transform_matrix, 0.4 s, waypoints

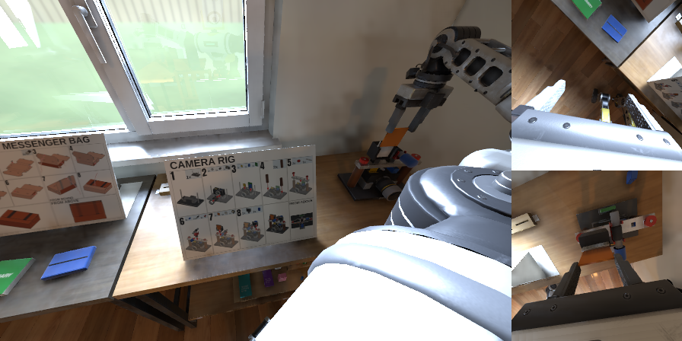R 183 -707 290, 0 0 -100, -57 -82 0, 62. L 391 281 337, 15 0 -99, 0 -100 0, 110. Base. Head -40 41. Camera 104 -54 537, 58 -48 -66, -64 -76 0
right matrix: 0.820 -0.573 -0.003 0.183 -0.573 -0.820 0.005 -0.707 -0.005 -0.002 -1.000 0.290; gripper: 0.062
left matrix: 0.989 -0.001 0.148 0.391 -0.001 -1.000 -0.003 0.281 0.148 0.003 -0.989 0.337; gripper: 0.110
base: 0.000 0.000 0.000
head: -0.700 0.720

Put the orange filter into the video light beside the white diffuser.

right matrix: 0.820 -0.573 -0.003 0.184 -0.572 -0.820 0.005 -0.707 -0.005 -0.002 -1.000 0.283; gripper: 0.058
